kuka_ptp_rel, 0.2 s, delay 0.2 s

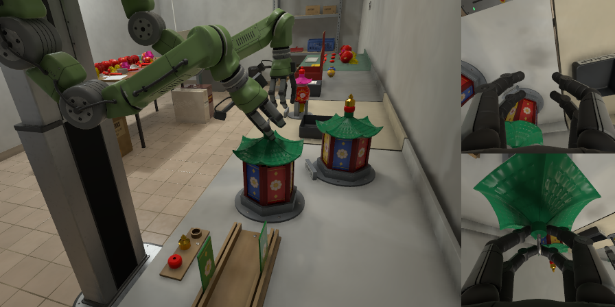R joints -15 -3 27 93 161 102 39, 566 -10 210, 46 35 -82, -60 80 1, 20, tips 18 -16 147, 18 19 146, -18 5 142, -18 -6 142. L joints 17 9 30 75 126 144 2, 534 325 181, 7 -2 -100, 26 97 0, 44, tips 18 30 147, 18 -30 146, -18 -30 147, -18 30 147. Torso joints 813. Base. Camera 704 -679 473, -32 84 -43, 94 33 -6

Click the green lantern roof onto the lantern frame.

R: PTP_REL {A1 -0.66, A2 -0.01, A3 -0.03, A4 -0.11, A5 -1.16, A6 0.02, A7 1.36}
R: GRIP(4.5)
L: GRIP(44.1)
